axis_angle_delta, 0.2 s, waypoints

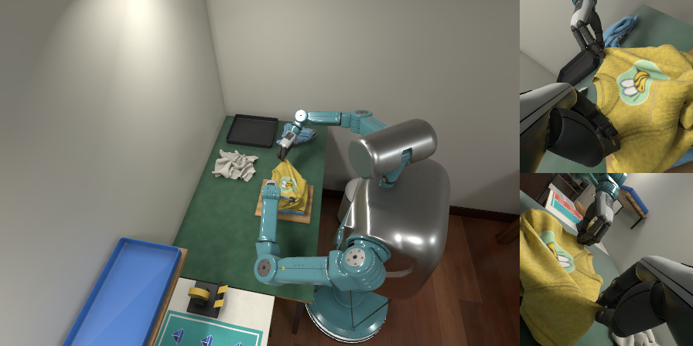R 518 -296 100, 10 36 -93, 25 89 38, 0, tips 14 46 122, 21 55 126, 5 49 123. L 472 -64 97, 3 -4 -100, -48 88 -5, 0, tips 16 -42 122, 20 -56 125, 4 -53 123. Base. Camera 164 594 1195, 30 -54 -78, -90 -43 -5

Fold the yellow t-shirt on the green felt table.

right position: 0.0 0.0 0.0; rotation: -0.99 -0.10 -0.03 0.1; thumb: 0.6 2.7 -1.5; index: -0.2 -2.5 -1.3; middle: 0.0 -0.6 -0.4
left position: -0.1 0.1 1.3; rotation: -0.74 -0.03 0.67 1.3; thumb: 0.4 -2.9 -1.5; index: 0.0 2.3 -1.1; middle: 0.1 0.7 -0.4
base: 0.0 0.0 0.0
